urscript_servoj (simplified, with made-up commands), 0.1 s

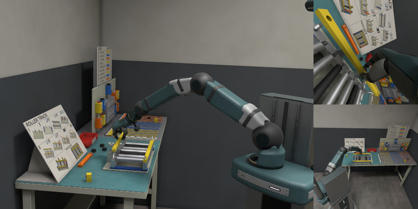R joints 76 54 68 10 -38, 231 -747 117, -29 -35 -89, 68 -73 6, 4, tips 13 34 125, 16 61 126, 7 45 63. Torso joints 645. Base. Camera 1160 637 628, -64 -75 -19, -77 64 4
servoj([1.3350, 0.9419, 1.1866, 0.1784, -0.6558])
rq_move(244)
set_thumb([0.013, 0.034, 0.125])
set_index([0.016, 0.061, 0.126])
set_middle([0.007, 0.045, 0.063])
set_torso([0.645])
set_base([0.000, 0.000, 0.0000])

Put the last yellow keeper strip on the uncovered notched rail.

servoj([1.3348, 0.9444, 1.2044, 0.1442, -0.6416])
rq_move(255)
set_thumb([0.015, 0.051, 0.119])
set_index([0.018, 0.046, 0.120])
set_base([0.000, 0.000, -0.0001])
